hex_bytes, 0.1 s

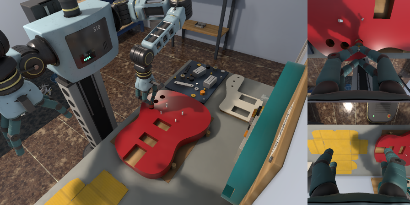R -305 363 297, 0 100 0, 60 0 80, 112, tips 19 -66 131, 19 66 131, -19 66 131, -19 -66 131. L -72 599 624, 0 100 0, -61 0 -79, 1, tips 19 9 131, 19 -8 131, -19 -6 130, -19 6 130. Base. Camera 684, -5 71 71, 100 7 0

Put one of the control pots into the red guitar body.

80080080080080080000080080080080080080080080080080080080080280080E800800800FFF800800800800800800800800800800800800800800800
